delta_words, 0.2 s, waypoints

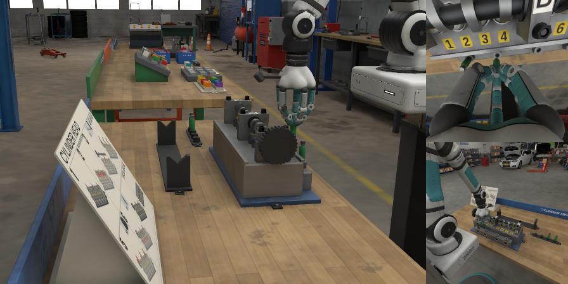R 221 300 1334, 0 100 0, 79 0 61, 4, tips 0 -10 146, 9 -2 147, 5 8 147, -6 9 146, -11 -3 146. Base. Camera 466, 0 26 96, 100 -1 0

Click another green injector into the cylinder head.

R left 3 down 15 away 2 tipaway 0 open 8t500519487i472505479m485477481r517480481l525511481 B500500500
